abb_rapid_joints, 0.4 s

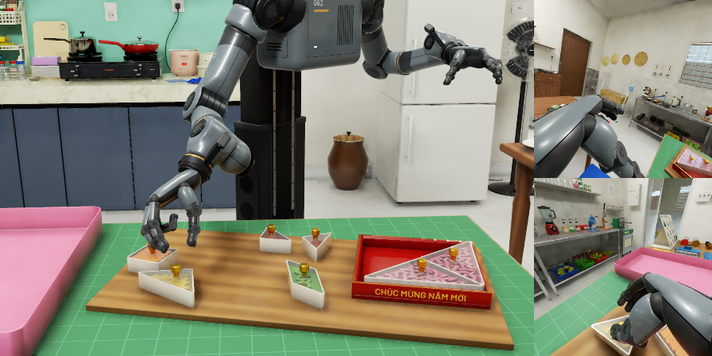R joints -13 29 25 87 -11 -58 112, 378 -730 109, 54 -23 -81, -40 -92 0, 32, tips 17 23 123, 26 72 125, 6 71 125, -13 40 66. L joints -24 45 8 134 -117 31 -140, 454 155 325, 37 -75 -55, -93 -26 -27, 96, tips 17 13 122, 29 -106 123, 6 -107 125, -18 -107 121. Torso joints 758. Base. Camera 1197 -1322 512, -68 68 -28, 71 71 -1
T_ROB_R: MoveAbsJ [-12.9,28.8,25.0,86.6,-10.8,-57.8,112.3], vmax, fine, tool0;
T_ROB_R: g_MoveTo 31.9;
T_ROB_R: Set_thumb [17.1,22.8,123.3];
T_ROB_R: Set_index [25.8,71.5,125.0];
T_ROB_R: Set_middle [5.6,70.9,124.6];
T_ROB_R: Set_ring [-13.1,39.8,66.3];
T_ROB_L: MoveAbsJ [-23.9,44.7,8.5,134.5,-117.0,31.0,-140.2], vmax, fine, tool0;
T_ROB_L: g_MoveTo 96.0;
T_ROB_L: Set_thumb [16.8,12.6,122.0];
T_ROB_L: Set_index [29.1,-106.0,123.5];
T_ROB_L: Set_middle [5.6,-106.9,124.6];
T_ROB_L: Set_ring [-18.0,-107.0,121.0];
Set_torso [758.3];
Set_base [0.0,0.0,0.0];

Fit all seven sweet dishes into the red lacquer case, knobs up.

T_ROB_R: MoveAbsJ [-12.8,28.6,25.0,84.9,-11.3,-56.3,112.8], vmax, fine, tool0;
T_ROB_R: g_MoveTo 31.8;
T_ROB_R: Set_thumb [17.2,22.5,123.4];
T_ROB_R: Set_index [25.5,71.6,124.9];
T_ROB_R: Set_middle [5.6,71.0,124.6];
T_ROB_R: Set_ring [-13.2,39.8,66.2];
T_ROB_L: MoveAbsJ [-23.8,44.6,8.5,134.5,-117.1,31.1,-140.1], vmax, fine, tool0;
